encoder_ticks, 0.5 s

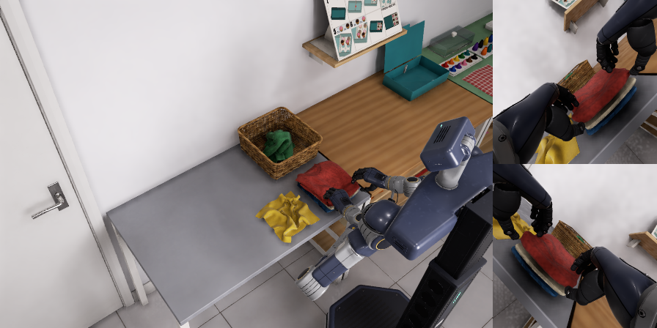R joints 81 52 -139 131 -34 -53 73, 397 -96 883, 52 12 -85, 79 31 53, 35, tips 15 22 124, 21 72 125, 4 72 125, -12 72 121, -28 74 110. L joints 68 40 -136 128 -38 -68 71, 392 50 882, 53 -9 -84, -80 26 -53, 34, tips 15 -22 124, 21 -71 125, 4 -72 125, -12 -71 122, -28 -74 109. Torso joints 549. Base. Camera -364 1055 2389, 55 -40 -73, -59 -81 0
2973,2636,470,3534,1657,1448,2875,35,15,22,124,21,72,125,4,72,125,-12,72,121,-28,74,110,2826,2508,499,3502,1611,1277,2853,34,15,-22,124,21,-71,125,4,-72,125,-12,-71,122,-28,-74,109,549,0,0,2048

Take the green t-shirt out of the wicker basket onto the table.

2823,2710,748,3615,2060,1311,2750,35,15,22,124,21,72,125,4,72,125,-12,72,121,-28,73,110,2736,2489,787,3598,1954,1172,2634,34,15,-22,124,21,-72,125,4,-72,125,-12,-71,122,-27,-74,109,550,0,0,2048
